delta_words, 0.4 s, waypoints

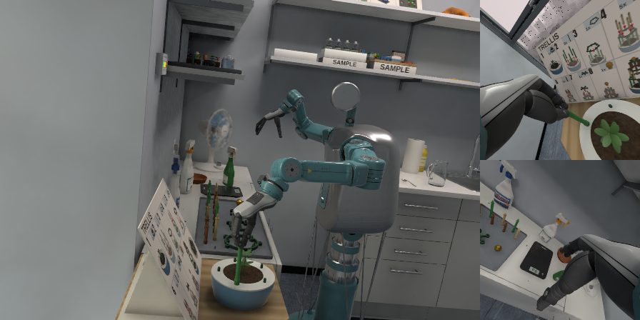R 181 259 1997, 0 100 0, -100 0 9, 96, tips 15 -12 123, 21 106 124, 4 106 125. L 55 414 967, -4 100 -3, 77 4 64, 0, tips 15 -40 125, 21 -54 126, 3 -56 125. Base. Camera 607, 2 20 98, 99 -12 0

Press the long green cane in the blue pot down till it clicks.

R left 1 near 1 tipaway 0 L right 2 down 20 tipright 1t500495499i500504499m500503499 B500500500
